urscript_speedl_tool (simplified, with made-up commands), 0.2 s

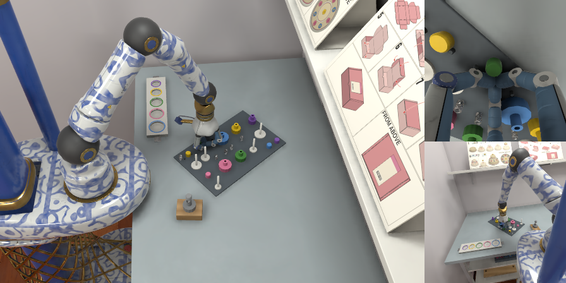R -22 1215 1025, 0 100 -1, 59 1 80, 0, tips 0 -8 133, 7 4 132, -7 4 132. Base. Camera 1220, 0 76 65, 100 0 0

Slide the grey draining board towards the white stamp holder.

speedl(in_tool([0.076, 0.011, -0.005, -0.03, 0.01, 0.17]), a=5)
rq_move(255)
set_thumb([0.000, 0.000, 0.000])
set_index([0.000, 0.000, 0.000])
set_middle([0.000, 0.000, 0.000])
set_base([0.000, 0.000, 0.00])
